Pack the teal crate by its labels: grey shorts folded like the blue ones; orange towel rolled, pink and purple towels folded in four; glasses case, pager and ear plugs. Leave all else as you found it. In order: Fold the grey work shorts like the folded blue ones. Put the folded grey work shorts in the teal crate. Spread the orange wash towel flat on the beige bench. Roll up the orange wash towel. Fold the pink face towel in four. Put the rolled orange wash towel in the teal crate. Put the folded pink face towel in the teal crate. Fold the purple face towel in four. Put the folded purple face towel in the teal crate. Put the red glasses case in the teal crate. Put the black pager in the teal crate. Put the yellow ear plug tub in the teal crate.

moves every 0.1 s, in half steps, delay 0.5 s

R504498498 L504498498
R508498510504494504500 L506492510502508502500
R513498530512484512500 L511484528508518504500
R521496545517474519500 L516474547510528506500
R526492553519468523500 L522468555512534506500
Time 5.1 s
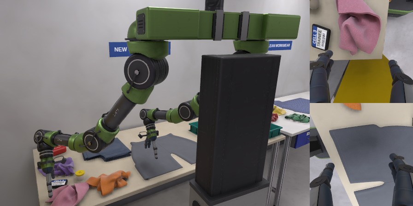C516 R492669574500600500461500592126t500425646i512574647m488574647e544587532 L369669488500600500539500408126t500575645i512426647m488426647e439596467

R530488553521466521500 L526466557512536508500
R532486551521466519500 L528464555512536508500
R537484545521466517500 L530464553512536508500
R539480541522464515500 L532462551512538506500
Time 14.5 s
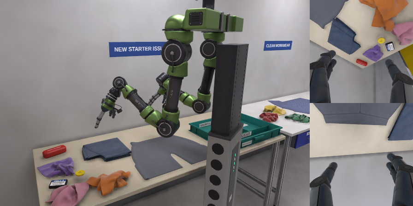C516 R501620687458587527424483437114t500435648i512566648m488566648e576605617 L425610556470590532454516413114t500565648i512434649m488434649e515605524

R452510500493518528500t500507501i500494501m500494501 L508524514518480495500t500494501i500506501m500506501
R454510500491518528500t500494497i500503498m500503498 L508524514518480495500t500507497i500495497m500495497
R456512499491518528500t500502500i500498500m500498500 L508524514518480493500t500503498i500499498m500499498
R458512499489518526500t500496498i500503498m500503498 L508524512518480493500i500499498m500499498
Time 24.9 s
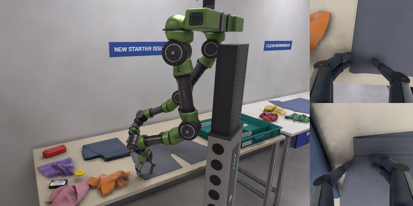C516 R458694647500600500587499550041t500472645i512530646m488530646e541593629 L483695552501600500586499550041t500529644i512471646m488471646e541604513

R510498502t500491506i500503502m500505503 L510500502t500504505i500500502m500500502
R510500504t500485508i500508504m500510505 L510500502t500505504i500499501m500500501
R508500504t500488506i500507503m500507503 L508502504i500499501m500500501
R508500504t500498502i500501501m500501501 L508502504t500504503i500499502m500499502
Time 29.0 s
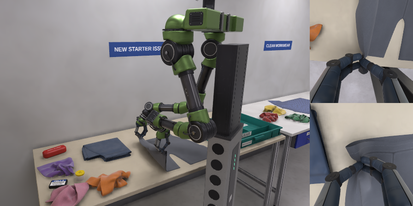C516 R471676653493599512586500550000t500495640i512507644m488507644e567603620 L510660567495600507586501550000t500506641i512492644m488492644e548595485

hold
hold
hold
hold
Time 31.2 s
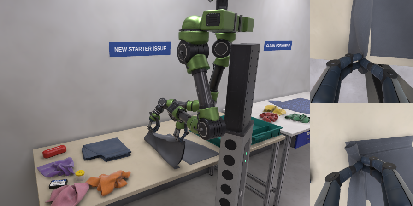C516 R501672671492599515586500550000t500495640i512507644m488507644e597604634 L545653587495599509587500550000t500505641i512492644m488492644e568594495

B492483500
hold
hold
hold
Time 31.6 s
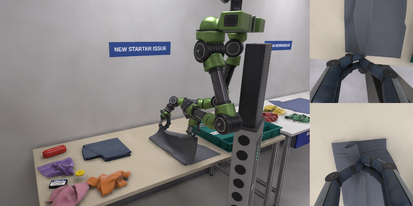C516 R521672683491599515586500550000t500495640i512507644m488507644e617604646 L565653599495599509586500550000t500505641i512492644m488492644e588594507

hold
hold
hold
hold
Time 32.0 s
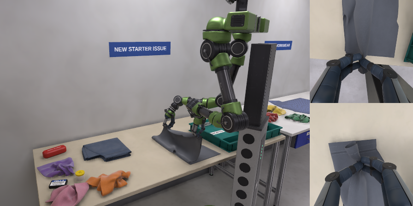C516 R524672685492599515586500550000t500495640i512507644m488507644e621604648 L569653601495599509586500550000t500505641i512492644m488492644e593594509

hold
hold
hold
hold
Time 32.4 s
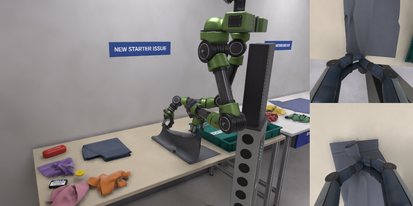C516 R524672684492599515586500550000t500495640i512507644m488507644e621604648 L568653601495599509586500550000t500505641i512492644m488492644e592594509

hold
R504500500 L506502500
R508506500496498506500 L522512509496500504500
R510514502494498512500 L537526519492500510500
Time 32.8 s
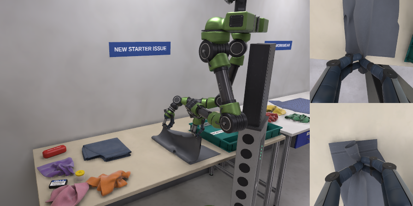C516 R524672684492599515586500550000t500495640i512507644m488507644e621604648 L568653601495599509586500550000t500505641i512492644m488492644e592594509

R510520502489496518500 L549536526488498512500
R510522504489496520500 L555540530488498514500
R512522504487496522500 L557540532488498514500
R514522504489496522500 L559540532488498514500
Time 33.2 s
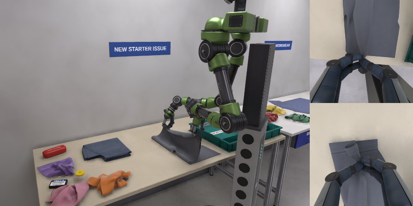C516 R524672684491599515586500551000t500495640i512507644m488507644e621604648 L569654601495599509586500550000t500505641i512492644m488492644e591594509

R514522506489496522500 L559540532488498514500
R512522506489496520500m500481490 L559542530490498512500
R512520504487496518500 L553542528490500512500
R510520504485498516500 L547544524490500512500
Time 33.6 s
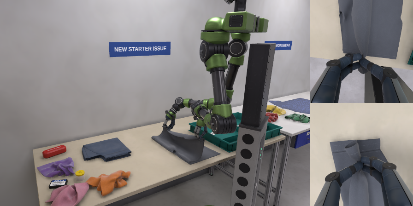C516 R525676685481598508585512552000t500495640i512507644m488507644e624605648 L576660606487599501586511551000t500505641i512492644m488492644e577597511

R510520504485498516500 L541546521490500512500
R508520504486498514500 L539546519490500512500
R508520504486498514500 L537546519490500512500
R508518504486498514500 L539546521490500512500
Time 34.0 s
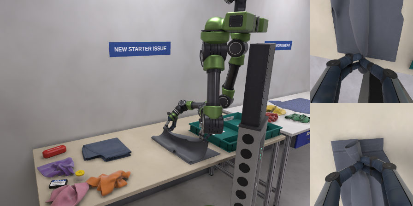C516 R527680686470596502581524553000t500495640i512507644m488507644e626605648 L585667611480598494584521550000t500505641i512492644m488492644e568601520

R510518506486498514500 L537546521490500512500
R510520504486498514500 L537546521490500512500
R508520504486498514500 L537546519488498510500
R508518504486498512500 L535544517490498510500i500520490
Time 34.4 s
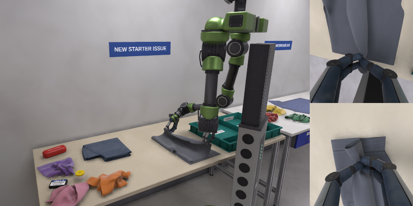C516 R528683686464593494579534552000t500495640i512507644m488507644e625605649 L590674614474596489582528549000t500505641i512492644m488492644e567603528

R506512504490500510500 L528532511492500508500
L516516507496500504500
R500500500498500502500 L508506500i500520489
hold
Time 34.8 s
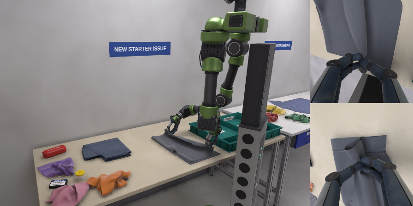C516 R529686687456589485575545549000t500495640i512507644m488507644e623604653 L597682618466592482580538547000t500505641i512492644m488492644e570605542

hold
hold
R502504498500500502500 L506506498500500500500
R506510498500500504500 L512516498500500502500
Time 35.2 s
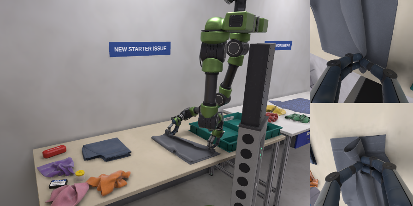C516 R530688688453586481573550547000t500495640i512507644m488507644e622604655 L600686619463591479578542546000t500505641i512492645m488492644e572606547

R510514498498500504500 L516522499498500502500
R510516500498500506500 L516526497498500504500
R510516500 L518526497
R510516498498500504500 L516524497498500504500
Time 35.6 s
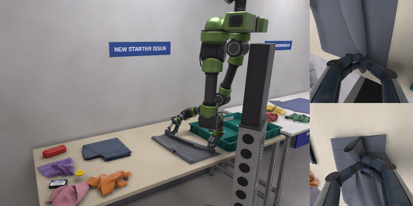C516 R530688687453586481572550547000t500495640i512507644m488507644e621603655 L600687619464591479578542546000t500505641i512492644m488492644e572606548

R506510498498500504500 L512518496
L508510496
hold
hold
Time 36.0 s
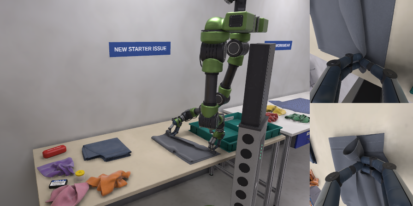C516 R531691687451585480571553547000t500495640i512507644m488507644e621603656 L602690619462590478577544546000t500505641i512492644m488492644e573606550

hold
hold
R502496500 L502498498
Rt500516491i500485493m500485493 Lt500482490i500517492m500517492
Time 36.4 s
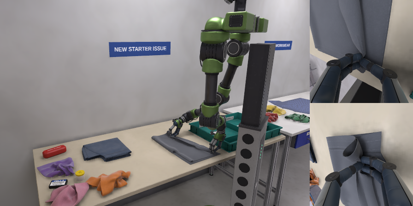C516 R532692687449583479570555547000t500495640i512507644m488507644e620603658 L603693619461589477577546545000t500505641i512492645m488492644e574606552

R502494500t500501500i500498499m500499499 L504496498t500498498i500503498m500503498
Rt500490504i500507502m500508502 L504496498t500509503i500494501m500494501
R502494498t500478505i500519503m500519503 L504496498t500521504i500483501m500482502
R502492498500500498500t500484505i500512503m500512502 L504492500502500498500t500515505i500489502m500488503
R506478500504500492500t500480502i500513501m500513501 L504478502504500492500t500515502i500487501m500487501
R508464502509502484500i500504500m500504500 L504462504508500486500t500505500i500495500m500496500
R510452504513502480500t500484500i500508500m500508500 L504450506511500482500t500509500i500492500m500492500
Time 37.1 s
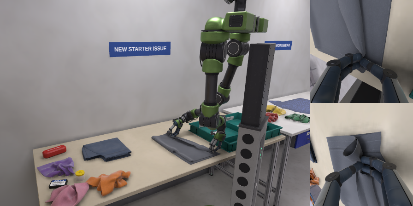C516 R532692688449583479570555546000t500495641i512507644m488507644e620603658 L604693619461589477577546545000t500506641i512491645m488492644e574606553

R512448502513502478500i500505500m500504500 L504446504513500480500t500503500i500497500m500496500
R512446504515502478500t500492499i500505500m500505500 L504444506513502480500t500504500i500495500m500495500
R512444504515504476500i500504500m500504500 L502442506513500478500t500503500i500496500m500496500
R506436502517504477500t500498499m500503500 L492434510517502479500
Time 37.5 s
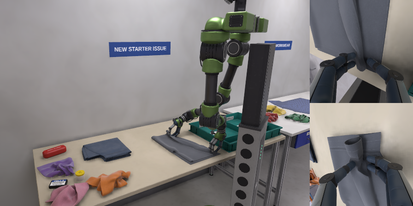C516 R533690688451585480571553547034t500473646i512523647m488524647e623604655 L604691620463590478578543546031t500525646i512477647m488477646e573606551

R502426498521504479500t500499500i500501500m500501500 L478426513521500479500t500502500i500497500m500497500
R496418496523504479500t500509500i500495499m500495499 L468420513523502479500
R496416492525504479500t500505501i500502500m500502500 L463418515525502479500t500502500i500498500m500498500
R494416492525504479500t500505500 L463418515525502481500
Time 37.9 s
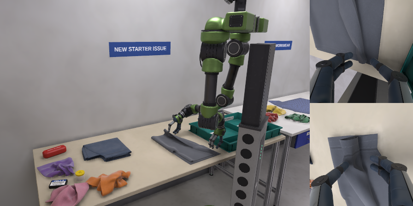C516 R535683689460590485576542549051t500461646i512529647m488529647e626605650 L605683621472594483581533548041t500530646i512472646m488472646e571606546

R494420494523504481500 L465422515523500481500
R496442496516504487500 L476444511516500487500
R498466498t500501500 L486468506
R502486498
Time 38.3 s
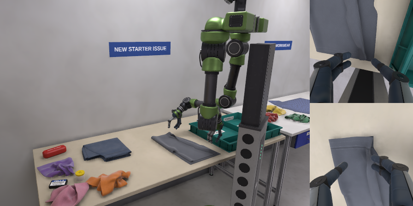C516 R535671689473596498582524552049t500463645i512529646m488529646e630605645 L602671624485599495585515550048t500533646i512468646m488468646e568604535

L500496500502500500500
L502498500
hold
hold
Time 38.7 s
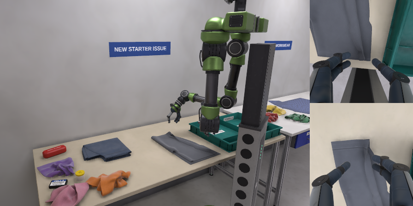C516 R534659689483598510585510552050t500465645i512533647m488533647e631606644 L597659626495600506586501551050t500534646i512467646m488467646e569603529

hold
R502500498
L502500496
R502500498
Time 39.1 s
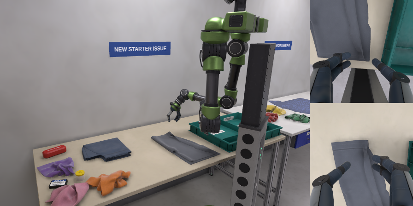C516 R534658689483598510585509552050t500466645i512533647m488533647e631606644 L597658627496600508586500551050t500534646i512467646m488467646e569603528

hold
L502498498
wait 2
R505524476498500494500t500505500i500495500m500495500 L480524497498500498500t500499500i500501500m500501500
R507548454494500490500t500509500 L456550495496500498500t500491498i500506499m500506499
R510570436492500488500t500505500i500495500m500495500 L438572492494500498500t500497500i500503500m500503500
R510576432492500488500t500507500i500492500m500492500 L432578492494500498500t500492500i500508500m500508500
R510578430490500486500i500490500m500490500 L430580492494500496500t500490501i500511501m500511501
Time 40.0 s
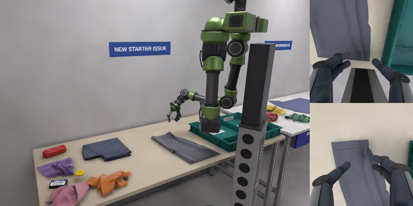C516 R534659689483598510585509552050t500466645i512533647m488533647e631606644 L597658626496600508586500551050t500534646i512467646m488467646e569603528

R510578430490500486500t500508500 L428580494494500496500t500489500i500511500m500511500
R510578430490502486500i500496500m500496500 L428580494494500496500t500489500i500512500m500512500
R510576434490502488500t500509497i500494498m500493498 L432576494494500498500t500492497i500506498m500506498
R508564450t500502500i500497500m500496500 L452564492t500498500i500502500m500502500
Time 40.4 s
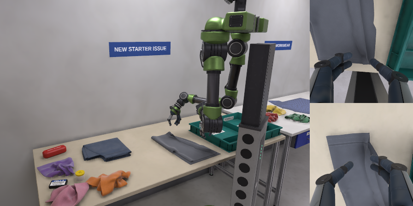C516 R536668681490599507586505551036t500473645i512527647m488527647e631606643 L588668626497600505586500550040t500528645i512471646m488472646e573603528

R505550470496500496500t500503501i500496500m500495500 L472550495t500494498i500505499m500505499
R502540486i500497501 L488540496t500484493i500513495m500513495
R500536494t500501500i500499500 L496536498t500499500i500501500m500501500
R498534498t500514494i500489496m500489496 L498534498t500493497i500507498m500507498
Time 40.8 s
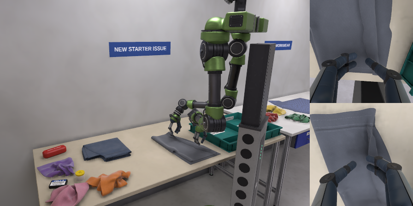C516 R537681669498600502586501551019t500482645i512518646m488518646e630606643 L577681625500600501586499550013t500515645i512485646m488485646e576604533

R500532500t500501500i500499500m500499500 L500532498t500509505i500495503m500494503
R510522504t500507497i500494498m500495498 L510524504m500496502
R520512509t500495503i500504502m500505502 L524512511
R528504513t500496502 L533504517500500500500
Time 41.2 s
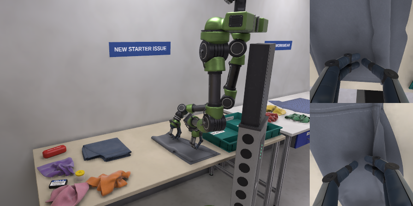C516 R537689666500600500586500550013t500484645i512515647m488514646e629605644 L573689624500600500586500550000t500505641i512492643m488492643e576605536

R532500515 L537500519
R533500517 L539500521t500501500
R531498519 L537500521
R531498519 L537500521
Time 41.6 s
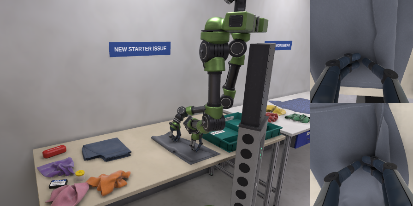C516 R538693666500600500586500550002t500491643i512510645m488509645e628605644 L574693625500600500586500550008t500513645i512488646m488488646e576605538

R533500517 L537498521
R533500517 L539498519
R533498517 L539498519
R533498517 L539500519
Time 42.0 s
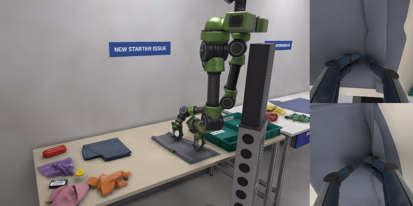C516 R543693669500600500586500551010t500486645i512513646m488513646e631606643 L580693628500600500586500550009t500514646i512488646m488487646e574605540

R533500517 L537498519
R531498517 L537498521
R531496517 L535496519
R531494517 L535496517
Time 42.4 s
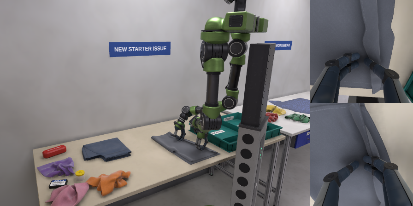C516 R548693672499600500586501551010t500486645i512513646m488513646e634606642 L586693632500600500586500550009t500514646i512488646m488487646e573605543

R531494517 L535494517
R531494517 L535494517
R531492517 L533490517
R528480513 L528478513
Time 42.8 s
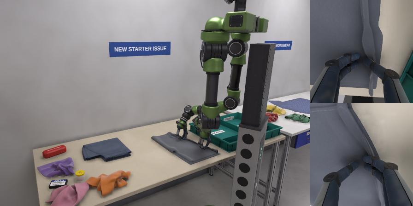C516 R553693675500600500586500551010t500486645i512513646m488513646e636606641 L592693635500600500586500550009t500514645i512488646m488487646e573606546

R522464511 L520464509
R518452509 L516454505
R512446506t500496500i500504500m500504500 L512448500t500504500i500495500m500495500
R496434508504500502500t500493500i500507500m500507500 L500436488502500502500t500507500i500493500m500493500
